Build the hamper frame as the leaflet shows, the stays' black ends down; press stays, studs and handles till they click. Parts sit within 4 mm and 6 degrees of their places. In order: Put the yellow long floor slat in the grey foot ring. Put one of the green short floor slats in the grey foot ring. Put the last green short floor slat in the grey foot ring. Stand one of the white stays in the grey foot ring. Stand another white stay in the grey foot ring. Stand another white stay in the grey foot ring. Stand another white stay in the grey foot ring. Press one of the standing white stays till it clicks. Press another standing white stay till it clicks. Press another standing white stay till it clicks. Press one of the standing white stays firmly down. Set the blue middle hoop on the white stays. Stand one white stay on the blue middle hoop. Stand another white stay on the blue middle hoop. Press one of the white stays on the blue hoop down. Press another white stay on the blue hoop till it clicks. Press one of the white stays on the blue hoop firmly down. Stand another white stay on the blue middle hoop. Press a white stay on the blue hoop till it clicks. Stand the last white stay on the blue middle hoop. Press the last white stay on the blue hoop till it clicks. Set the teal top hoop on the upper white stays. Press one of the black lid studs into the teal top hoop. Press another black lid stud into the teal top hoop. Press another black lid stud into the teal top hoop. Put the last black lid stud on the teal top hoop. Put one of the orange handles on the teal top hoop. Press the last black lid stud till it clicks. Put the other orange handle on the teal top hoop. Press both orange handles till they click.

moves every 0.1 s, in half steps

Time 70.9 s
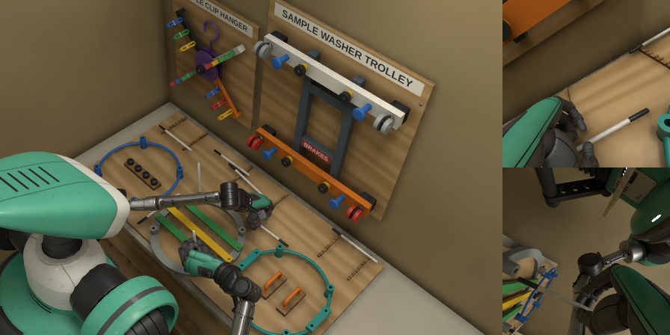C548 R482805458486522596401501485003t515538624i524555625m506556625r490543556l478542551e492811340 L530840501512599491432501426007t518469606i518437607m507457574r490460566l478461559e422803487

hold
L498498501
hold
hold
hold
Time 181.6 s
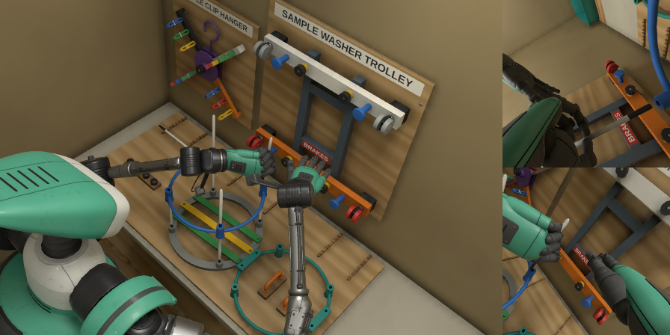C548 R545762467507598520535479591029t555604575i527643597m504653602r483645598l460622585e531759360 L530763500565518574425504566000t518464607i520447608m507455563r490457556l478458551e410792505

Lt501494497
L498500501502500499500
L497506500508500497500
L499512498512500496500
L499510498
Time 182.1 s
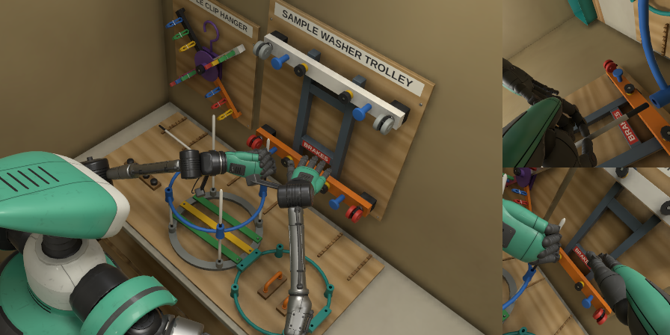C548 R545762467507598520535479591029t555604575i527643597m504653602r483645598l460622585e531759360 L530764501565513574425502566000t518464607i520447608m507455563r490457556l478458551e409794505

hold
L500506500
L500510500
L500514500
L499512498
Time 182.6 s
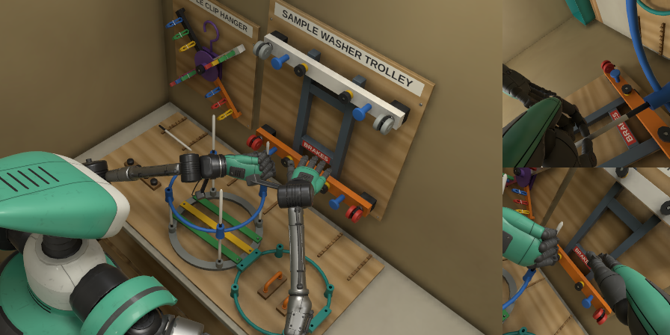C548 R545762467507598520535479591029t555604575i527643597m504653602r483645598l460622585e531759360 L530766500566512575425502566000t518464607i520447608m507455563r490457556l478458551e408795505

L500512500
R500500500 L501510502501500502500t502492496i500507496
Lt503491495i501508495
Lt503489494i502509494
L501506502t504488493i503511493
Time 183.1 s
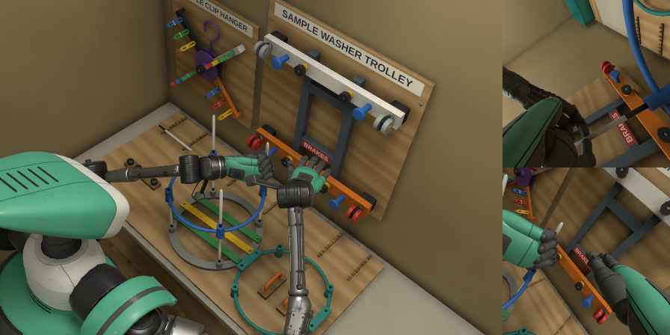C548 R544762467507598520535479591029t555604575i527643597m504653602r483645598l460622585e531759360 L530767500566511574425502566000t517464607i519447608m507455563r490457556l478458551e408795505

L501494502t504487493
L501482502t504487493
L501482502t503489494i502509494
Lt502493496i501506496
Lt502494497i501505497
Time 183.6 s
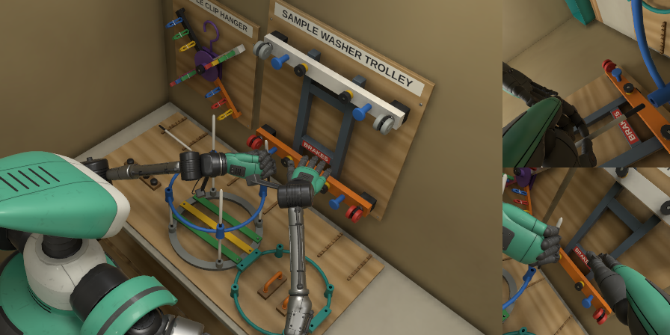C548 R545762467507598520535479591029t555604575i527643597m504653602r483645598l460622585e531759360 L530764501566512575425501566000t518464607i519447608m507455563r490457556l478458551e409794505

L499498498
hold
L500500500498500507500
L500500500496500514500
L500500497497500515500
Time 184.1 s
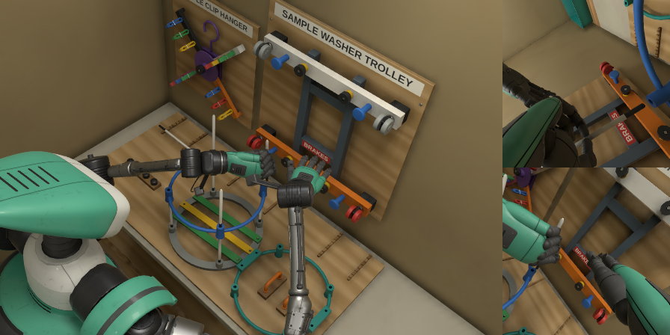C548 R545762467507598520535479591029t555604575i527643597m504653602r483645598l460622585e531759360 L530765500565517574425498566000t518464607i519447608m507455563r490457556l478458551e410792506

L500500497496500514500
L499498498497500510500
L498498501
hold
hold
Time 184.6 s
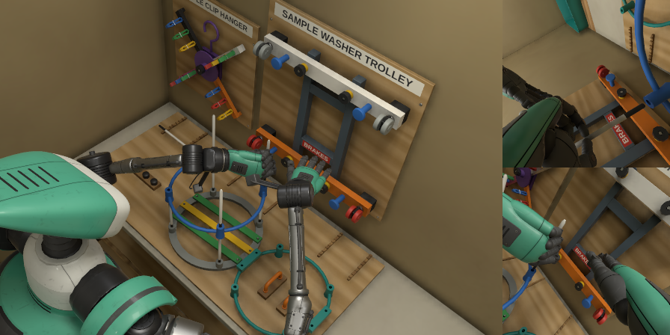C548 R545762467507598520535479591029t555604575i527643597m504653602r483645598l460622585e531759360 L530765500563522574425494566000t518464607i519447608m507455563r490457556l478458551e412789507

L500508500
L500514500
L500516500
L500516500
hold
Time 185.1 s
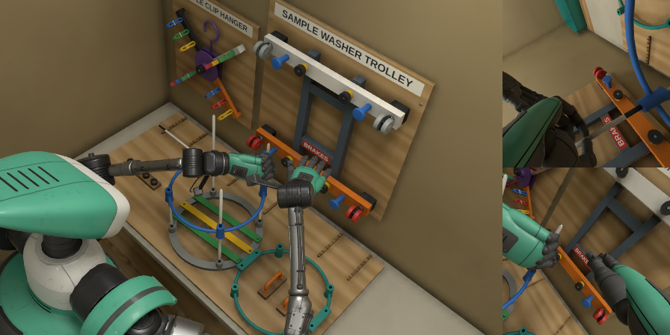C548 R545762467507598520535479591029t555604575i527643597m504653602r483645598l460622585e531759360 L530769500563522574425494566000t518464607i519447608m507455563r490457556l478458551e411791506

hold
hold
L499506498
L499514498
L500516500
L500514500
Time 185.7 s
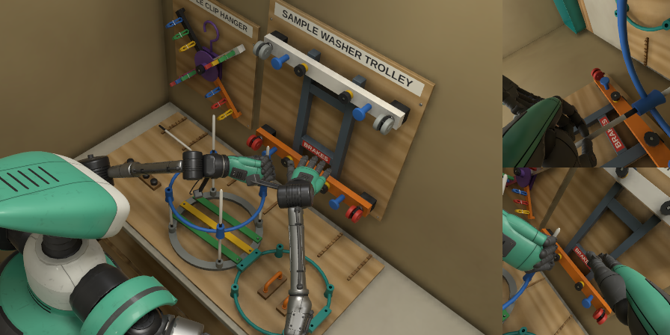C548 R545762467507598520535479591029t555604575i527643597m504653602r483645598l460622585e531759360 L530771500563522574425494566000t518464607i519447608m507455563r490457556l478458551e410792506

L500510500
hold
Lt502493496i501506496
Lt502491496i502508496
Lt501493497i501506497
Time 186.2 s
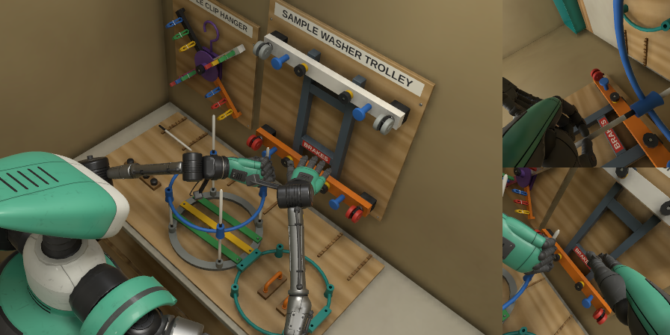C548 R544762467507598520535479591029t555604575i527643597m504653602r483645598l460622585e531759360 L530772500564521574425495566000t518464607i519447608m507455563r490457556l478458551e409793506

Lt500498499i500502499
Lt500501500i499500500
Lt501502500i500499500
Lt501503500i500498500
Lt500503500i499497500
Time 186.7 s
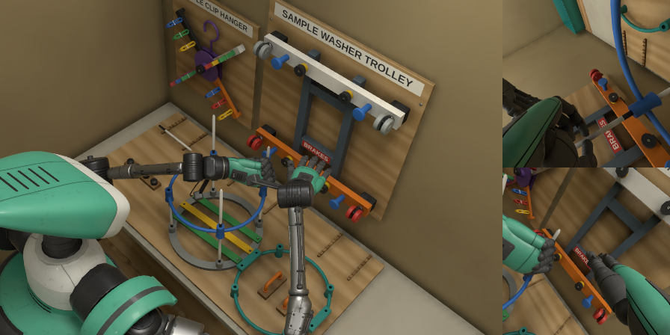C548 R545762467507598520535479591029t555604575i527643597m504653602r483645598l460622585e531759360 L530772500564522574425494566001t518466607i519445609m507455563r490457556l478458551e409793506

L499498498t500506501i499491499m500501505r500501502l500501501
Lt500503500m500501506r500502506l501503503
Lm500500506r500502504l501502506
Lm500500506r500501507l501501504
Lm500500505r500501505
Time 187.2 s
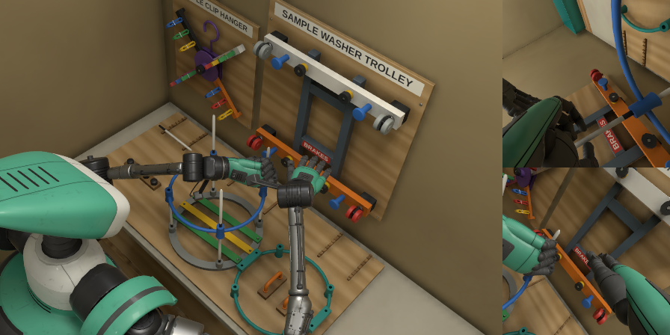C548 R545762467507598520535479591029t555604575i527643597m504653602r483645598l460622585e531759360 L530772500563522574425494566008t517470607i518436608m507456571r490459563l478460556e409793506

Lr500501504l500500502
L498498497m500500502r500500502
L487494487r500500501
L476492479l501500502
L459494487490496500500
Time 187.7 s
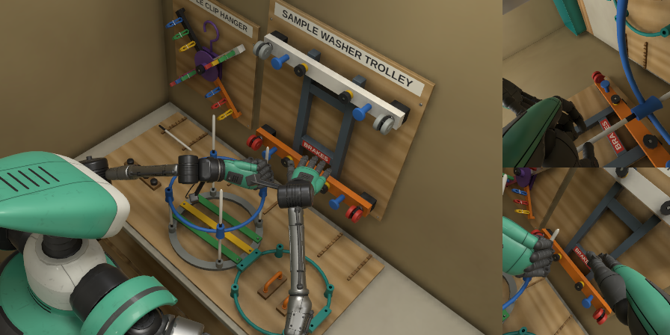C548 R545762467507598520535479591029t555604575i527643597m504653602r483645598l460622585e531759360 L526771497563522574425495566008t517470607i518436608m507456574r490460566l478460558e408793506

L441500503478492497500
L421508532463486496500l500501501
L405516557452480497500
L396522569448476498500
L397524573450474498500
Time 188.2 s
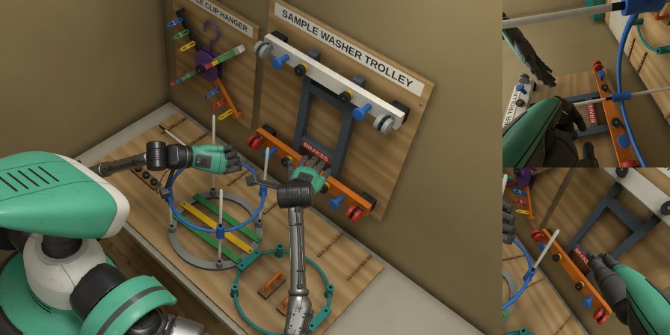C548 R544762467507598520535479591029t555604575i527643597m504653602r483645598l460622585e531759360 L502776509553549569416521550008t517470607i518436608m507456574r490460566l478461560e391800507

L402528572452470500500e417518491
L404532575453468501500e425516488
L411536580456464502500e429510487
L419542584457460501500e442508487
L434550595460454501500e465510484
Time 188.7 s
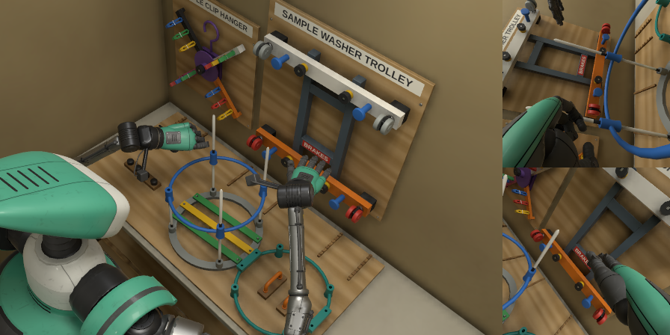C548 R544762467507598520535479591029t555604575i527643597m504653602r483645598l460622585e531759360 L478787531533576556406534508008t517470607i518436608m507456574r490460566l478461560e370803504

L455560601463450501500
L485562604467450500500
L508564601473456498500
L519552579482466496500
L518536555488478497500
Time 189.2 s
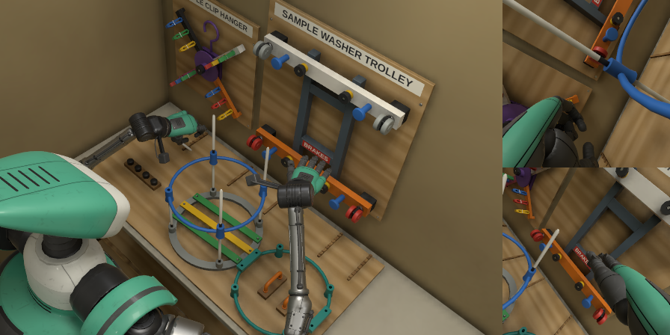C548 R545762467507598520535479591029t555604575i527643597m504653602r483645598l460622585e531759360 L476803554515589543412532465008t517470607i518436608m507456574r490460566l478461560e375807502

L509516528
L505504509
hold
hold
hold
Lt500503504i499496506m499500504
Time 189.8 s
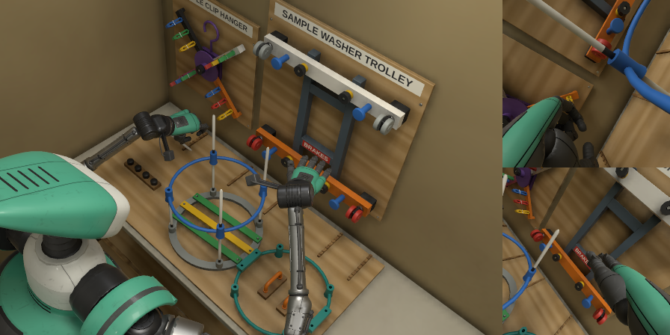C548 R545762467507598520535479591029t555604575i527643597m504653602r483645598l460622585e531759360 L477804557514589542413532463008t517470607i518436608m507456574r490460566l478461560e378807502

Lt500514513i499484515m499499520
Lt501529517i501470517m497472544
Lt499534512i503465509m500447545
Lt498528504i505479502m501443527
Lt497515499i506490498m502463506
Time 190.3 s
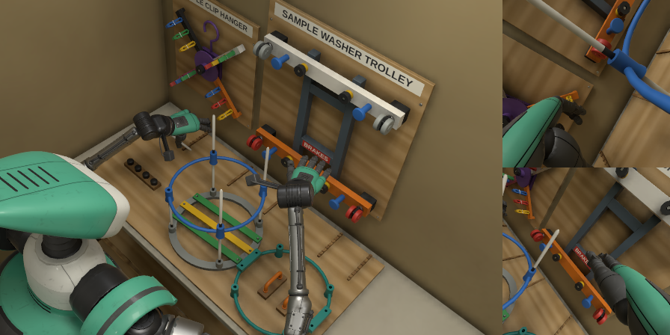C548 R545762467507598520535479591029t555604575i527643597m504653602r483645598l460622585e531759360 L477804557514589542413532463093t516508624i521397625m506403626r490460566l478461560e378807502

Li504497499m501484499
hold
hold
R500484500 Lt500496501i500503500m500506500
R500468500 L498498501t500490501i500509500m500512500
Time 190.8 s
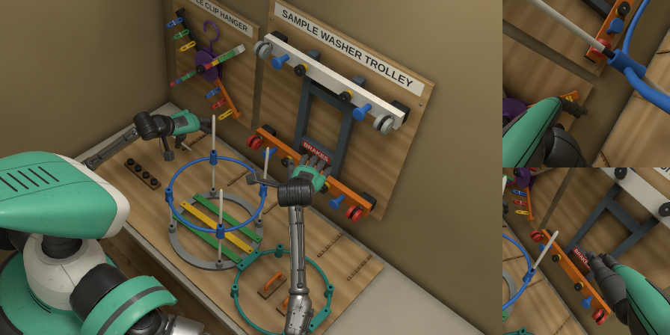C548 R545760467507598520535479591029t555604575i527643597m504653602r483645598l460622585e531759361 L477804557514589542413532463095t515509624i523401626m506398625r490460566l478461560e378807502

R498460501 Lt500486501i500509500m500513500
R495462507 L499498498t500487500m500513500
R484478535509502495500 Lt500488500i500507499m500512500
R472498565518502491500 L498500501498498501500t500488500i500510499m500512500
R465512588527502486500 L494510515494496499500t500487500i500510500m500512500
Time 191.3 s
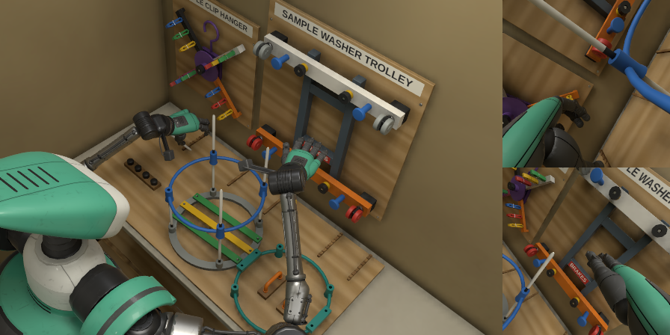C548 R541754477511595529535469588029t555604575i527643597m504653602r483645598l460622585e532758368 L476804557514590542413531462057t515489624i523415625m506418625r490460566l478461560e378807502

R461514599532504485500 L485524530490494497500t500489500i500512500m500512500
R458510605524506489500 L476540544485488497500t500490500i500512500m500512500
R455504604515506493500e494506586 L474550554482482496500t500491500i500512500m500512500
R457508597509506495500e490500584 L471554561478480494500t500491500i500512500m500505500
R465518581 L469556565475480497500t500492500i500505500m500505500
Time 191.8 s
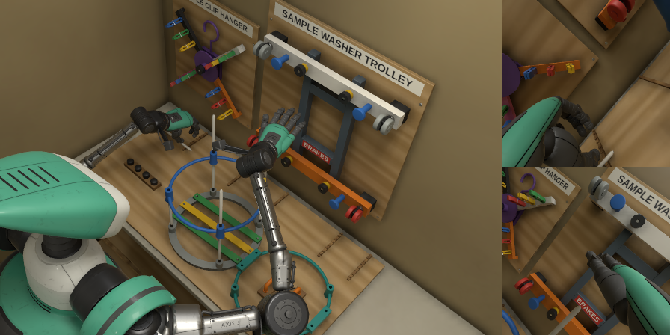C548 R530757505519588543537453580029t555604575i527643597m504653602r483645598l460622585e530762387 L470817570512595527421526445025t515474625i523434626m506434625r490460566l478461560e377807502

R479528547503502500500 L468554566476480496500t500496500i500505500
R492536516 L467552564479480496500t500500499i500501500m500501500
R500540500 L469548558482484496500t500494498i500505499m500503499r500500499l501499499
R500538497 L474544551488488497500t500498500i500502500m501501500r500500501l501500500
R500536500 L486540534493494498500t500496499i500503499m500502499r500500499
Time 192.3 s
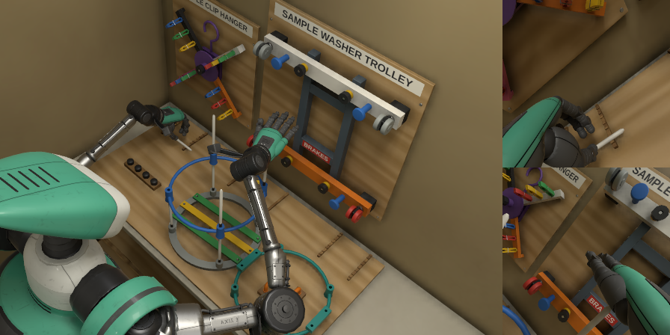C548 R528767509519588543538453580029t555604575i527643597m504653602r483645598l460622585e529766391 L462831586512599512430517430016t515468624i523438625m506438625r490460566l479461559e381805504

R500532500 L495534517497498500500t501490497i499506498m500505498r500500497l500500498
R500518500 L499518506t500501500i500499500m500500501r500500501l500499500
L500504500t499504502m500498501r500500501l500500501
hold
hold
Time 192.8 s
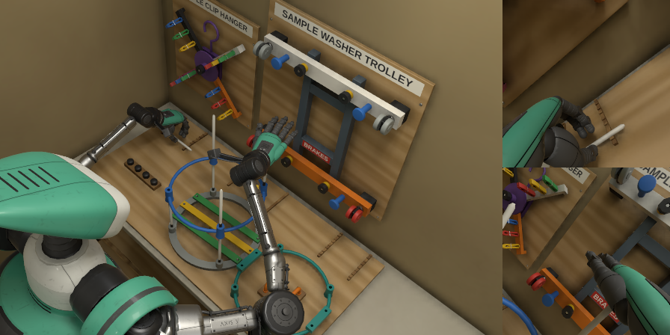C548 R528770509519588543537453580029t555604575i527643597m504653602r483645598l460622585e529769390 L462835587512599511430516430017t515469625i523437625m506437625r490460566l479461560e382805504

R500510497
R500522497
R500524497
R500522497
R502522499
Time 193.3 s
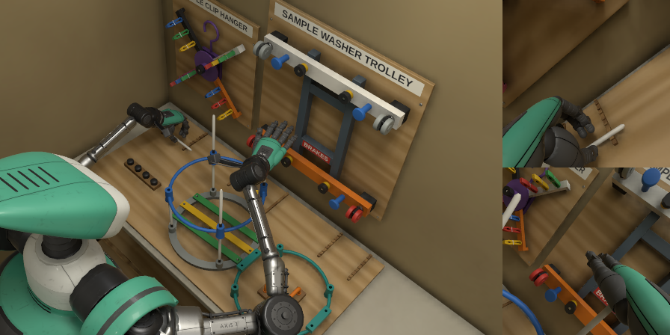C548 R528774508519588544537452579029t555604575i527643597m504653602r483645598l460622585e529771389 L462835587512599512430516430017t515469625i523437625m506437625r490460566l479461560e382805504

R500528500
R501534502
R502542503
R502542503
hold
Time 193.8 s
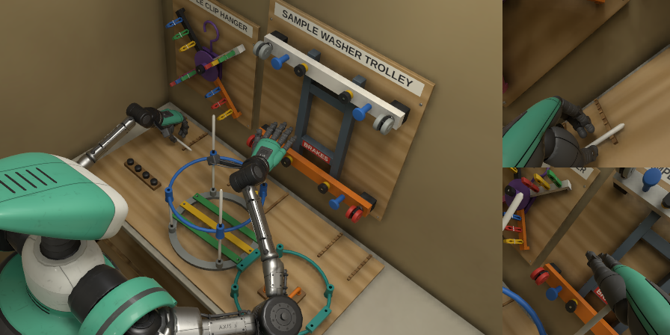C548 R528775508519588543537453580029t555604575i527643597m504653602r483645598l460622585e528771389 L461834586512599512430517430017t515469625i523437625m506437625r490460566l479461560e382805504

hold
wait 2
L505502503
L505504506
L505504506
hold
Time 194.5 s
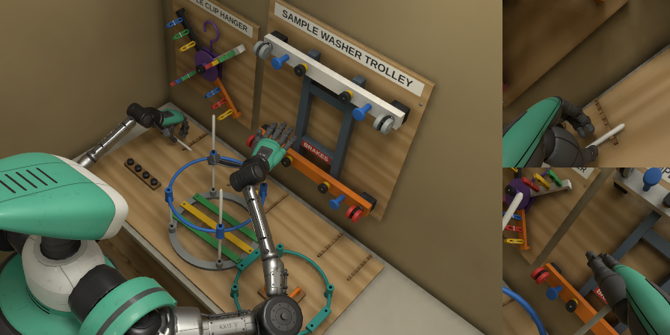C548 R528774508519588543537453580029t555604575i527643597m504653602r483645598l460622585e529771389 L462835587512599512430516430017t515469625i523437625m506437625r490460566l479461560e382804504

hold
R501498502500500500500e502492496 L505514503
R500456500e504472505 L505526503
R501434502 L505528503
R498440497 L500522500
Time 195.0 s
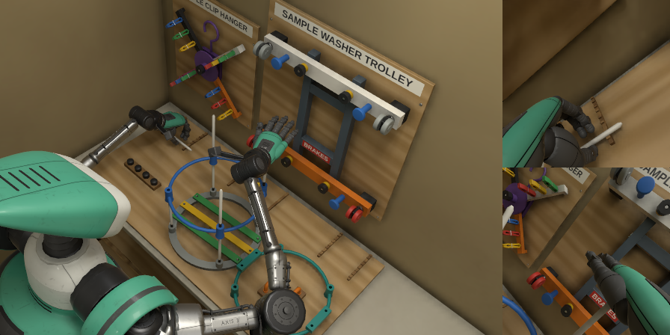C548 R528767508519589542537454581029t555604575i527643597m504653602r483645598l460622585e529766390 L463839588511599511430516430017t515469625i523437625m506437625r490460566l479461560e383805504

R498466497 L499512498502500499500
R499488498
R500500500500500500500
hold
Lt501496499i500502500m500502500
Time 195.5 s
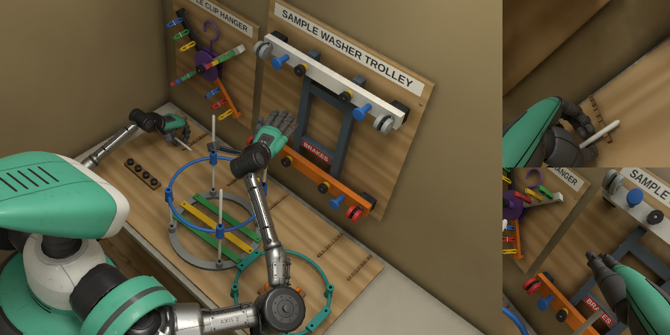C548 R528763507519589542537454580029t555604575i527643597m504653602r483645598l460622585e529765391 L463840588512599512430517430017t514469625i523437625m506437625r490460566l479461560e383805503

Lt501493499i500504500m500504500
Lt501494500m500504500
Li500504500m500504500
Lt500501500i500504500m500504500
Lt500502500i500504500m500504500
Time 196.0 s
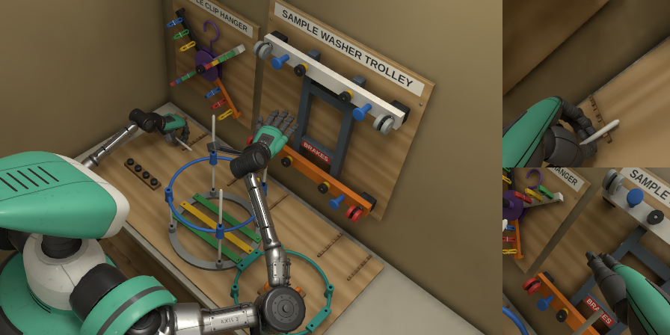C548 R528763507519589542537454580029t555604575i527643597m504653602r483645598l460622585e529765391 L463841587512599512430517430007t515464625i523442625m506442625r490460566l479461560e383805503

Li500505500m500505500
Li500505500m500499500
Lt501492498i500502499m500502499l500500499
Lt502483494i499505497m500506496r500500497l500500497
Lt502477491i498508495m499510495l501500497
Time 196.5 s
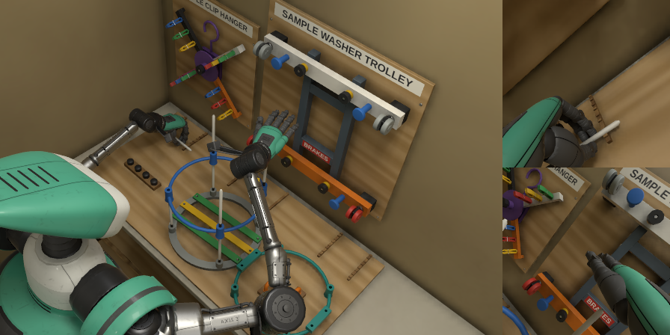C548 R528763507519589542537454580029t555604575i527643597m504653602r483645598l460622585e529765391 L463841588512599512430517430004t515463624i524445625m506445625r490460565l479461559e383805503

Lt502480492i497510496r500500497
Lr500500497l501499497
hold
Lt502482493r500500497l500500498
Lr500500497l500500498
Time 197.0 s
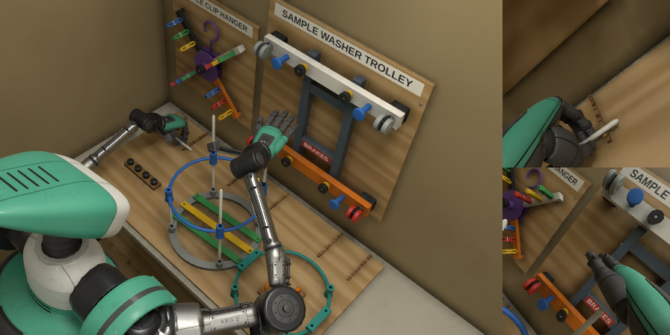C548 R528763507519589542537454580029t555604575i527643597m504653602r483645598l460622585e529765391 L463841588512599512430517430002t515462623i523445625m505445625r490460560l479460554e383805503

hold
L499498498
L498498497r500499498l500499498
hold
hold
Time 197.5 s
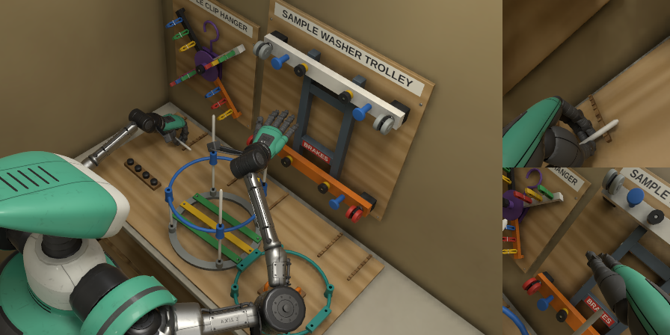C548 R528763507519589542537454580029t555604575i527643597m504653602r483645598l460622585e529765391 L463841587512599512430517430002t515462623i523445625m505445625r490459557l478459551e383805503

R493496495500496500500 L499478498m500510495r499499499l500499499
R486492488498490501500 L499456493499500498500
R481490482498486501500 L497440470491504492500
R476488479497484502500 L494432444483508485500r500498499
R469486473495480504500 L491424423476510479500
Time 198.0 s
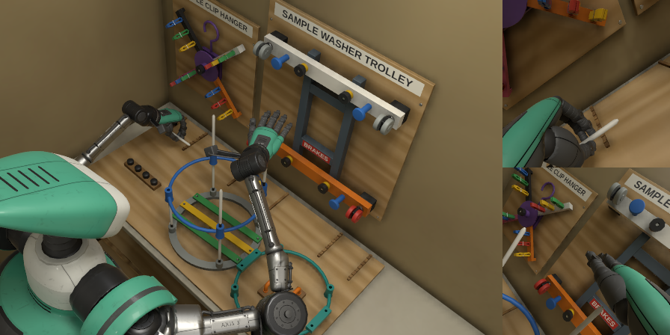C548 R523761504513590542528456585029t555604575i527643597m504653602r483645598l460622585e530764388 L462827579520598503429517431002t515462623i523445625m506445625r490458556l478458551e379806503

R464486470495476504500 L489424412470512475500
R462490468498474504500 L488424410465514472500
R461492467498474504500 L490424409462516471500
R460494465498474504500e504496469 L491424411459518471500
R460498465500474503500 L491424411457518471500
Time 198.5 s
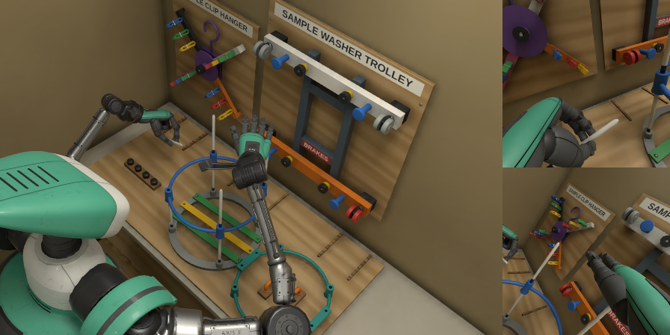C548 R512759495501590543508458590029t555604575i527643597m504653602r483645598l460622585e531764380 L460806553543584468425514436002t515462623i523445625m506445625r490457556l478458551e372809498

R460500465501474502500 L492422412455516472500
R462502464501474502500 L493424414455516472500
R462504464503474500500 L497422416453516473500
R463506466503474500500 L499424414455514475500
R467508468504474499500 L500422413456512476500
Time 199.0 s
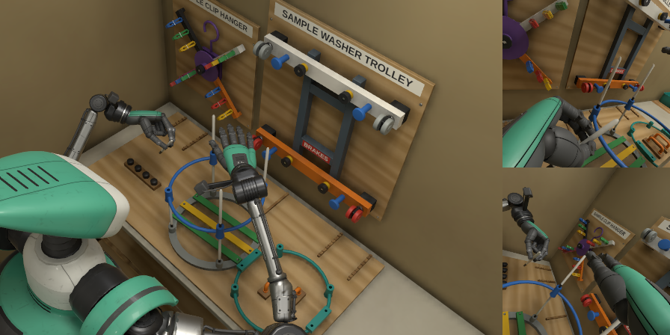C548 R501760485490589544486455588029t555604575i527643597m504653602r483645598l460622585e531766372 L459784529554552433420508441002t515462623i523445625m506445625r490457556l478458551e375814493

R470508468504476499500 L503424414454512477500
R475510471504480499500 L506424411456512479500e537524466
R480508478504482499500 L508426410457510481500
R485508484503486500500 L510430409460508481500
R487504487500492500500 L510440413462506481500e501520459
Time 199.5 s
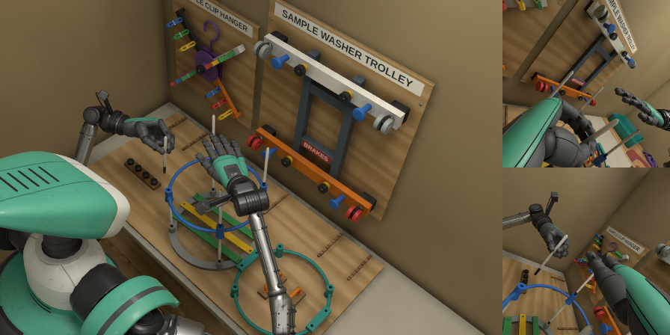C548 R495762479484588545471452583029t555604575i527643597m504653602r483645598l460622585e530769365 L461762503554511416416502446002t515462623i523445625m506445625r490457556l478458551e383820483

L509472434472504487500e482516464
L505504461484504492500e472512468
R498500501 L500512484493502498500e481506482
L500506497t501483493i499511495
R500502500500498500500 L500500500500500500500
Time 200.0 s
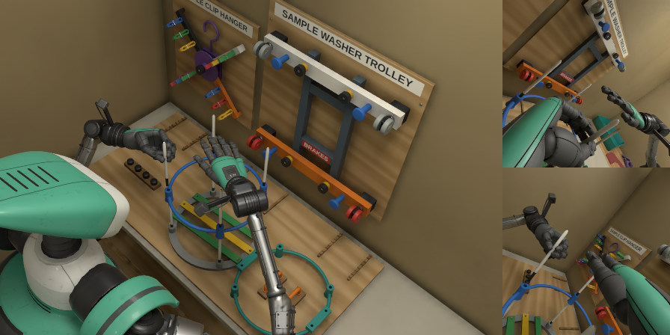C548 R494762478484588545470452583029t555604575i527643597m504653602r483645598l460622585e530769365 L462761496552499415415500448002t515462623i524446625m506445625r490457556l478458551e379823477

hold
L500500500t502482493i498509496
L500502500
L502508499499500506500
L503514498499500511500
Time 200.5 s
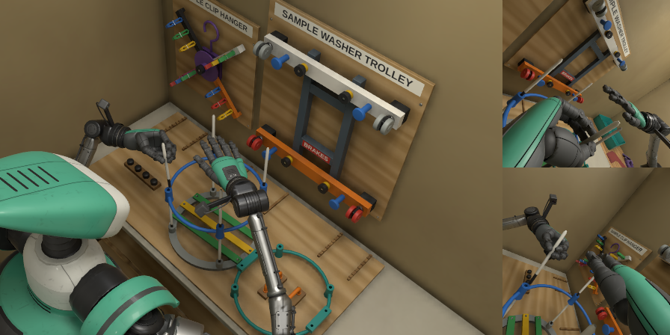C548 R494762478484588545470452583029t555604575i527643597m504653602r483645598l460622585e530769365 L462762496552500415415497448002t514463623i524446625m506445625r490457556l478458551e378823477

L503512498500500510500
hold
L499506498
L500510500
L500512500
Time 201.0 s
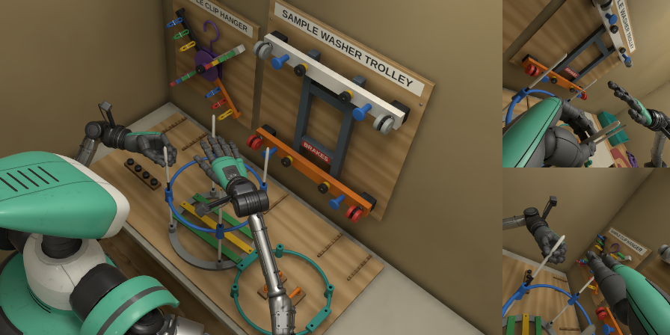C548 R494762478484588545470452583029t555604575i527643597m504653602r483645598l460622585e530769365 L463765495552502415415495448002t514463623i524446625m506445625r490457556l478458551e377823477

L500512500
L500508500
hold
hold
hold
L497506500
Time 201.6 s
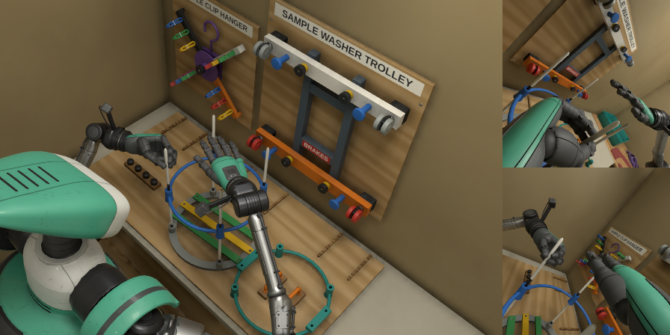C548 R494762478484588545470452583029t555604575i527643597m504653602r483645598l460622585e530769365 L463767495552502415415495448002t514463623i524446625m506445625r490457556l478458551e376823475

L497514500t503482493i497509496
L500516500499500498500
L500514500
L500508500
hold
hold
